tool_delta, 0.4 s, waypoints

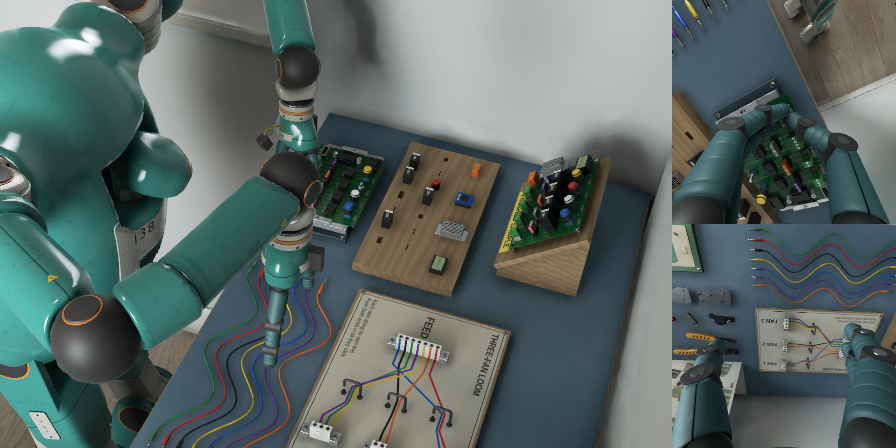R -13 1096 1004, 0 100 0, 24 0 97, 126, tips 0 -75 146, 12 74 147, -12 74 147. L -11 1301 1501, 0 99 -16, -63 12 77, 0, tips 0 11 145, 12 -2 144, -12 -11 147. Base. Camera 1357, 3 68 73, 100 -5 0

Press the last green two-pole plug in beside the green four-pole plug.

R500500500 L499501507500499500499t500493497i500500500m500512495 B500500500
